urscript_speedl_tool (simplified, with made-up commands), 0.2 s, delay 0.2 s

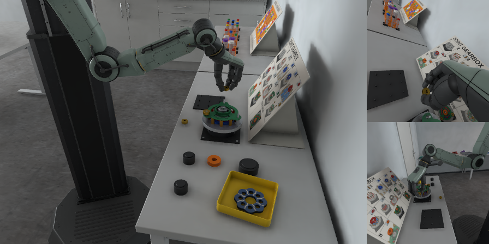R 158 472 985, 1 100 0, 84 -1 54, 17, tips 19 37 148, 31 73 150, 8 74 150, -13 52 68. Base. Camera 603, -1 54 84, 100 2 0

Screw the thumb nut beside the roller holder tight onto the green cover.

speedl(in_tool([-0.055, -0.059, 0.013, -0.01, 0.01, -0.18]), a=5)
rq_move(251)
set_thumb([0.000, 0.000, 0.000])
set_index([0.000, 0.000, 0.000])
set_middle([0.000, 0.000, 0.000])
set_ring([0.000, 0.000, 0.000])
set_base([0.000, 0.000, 0.00])
